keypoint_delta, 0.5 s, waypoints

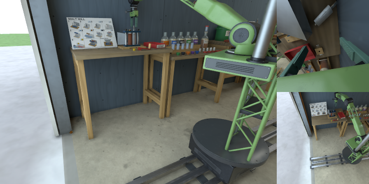R -47 20 1793, 0 100 0, -44 0 90, 104. Base. Camera 1018, 0 40 92, 100 -1 0

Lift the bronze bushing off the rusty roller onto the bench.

R499475490482499534516499465 B500500500
